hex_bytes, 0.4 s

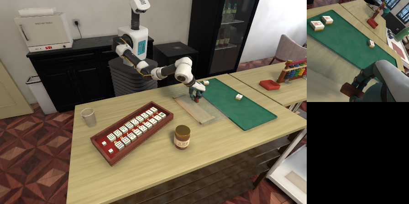R 241 539 760, 3 100 1, 95 -3 32, 12, tips 15 32 124, 23 59 126, 7 59 124, -10 41 57, -22 42 52. Base. Camera 611, -2 60 80, 100 3 0

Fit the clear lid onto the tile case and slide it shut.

7296424F482B7F1B3EFFF8008008008008008008008008007F48187F7800800800800800800
